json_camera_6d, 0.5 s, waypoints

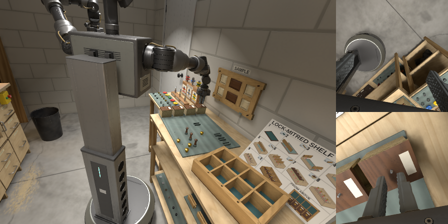R 300 -88 1384, -9 88 46, 99 2 14, 17. L -554 -525 1205, -8 88 46, 59 -33 74, 110. Base. Camera 1519, 8 -88 -47
{"right": {"position": [0.300, -0.088, 1.384], "rotation": [-0.109, -0.472, 0.875, 0.990, 0.025, 0.137], "gripper": 0.017}, "left": {"position": [-0.554, -0.525, 1.205], "rotation": [-0.804, -0.336, 0.491, 0.588, -0.332, 0.737], "gripper": 0.110}, "base": [0.000, 0.000, 0.000]}

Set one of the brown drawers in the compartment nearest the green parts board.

{"right": {"position": [0.298, -0.069, 1.399], "rotation": [-0.116, -0.477, 0.871, 0.989, 0.020, 0.143], "gripper": 0.017}, "left": {"position": [-0.554, -0.525, 1.204], "rotation": [-0.804, -0.336, 0.491, 0.588, -0.332, 0.737], "gripper": 0.110}, "base": [0.000, 0.000, 0.000]}
